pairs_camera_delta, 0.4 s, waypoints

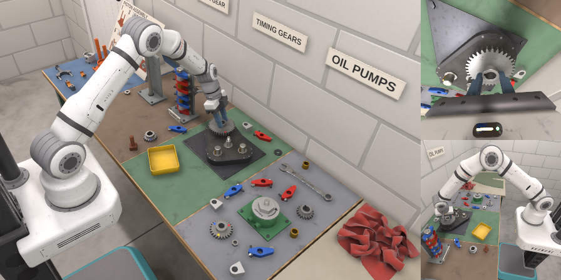R 51 -76 1439, 30 79 53, 43 -61 67, 38. Base. Camera 1009, 1 -73 -68

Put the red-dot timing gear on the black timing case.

position x=-1 y=+5 z=+6 grip=-9 | base forward=+0 left=+0 turn_left=+0.0
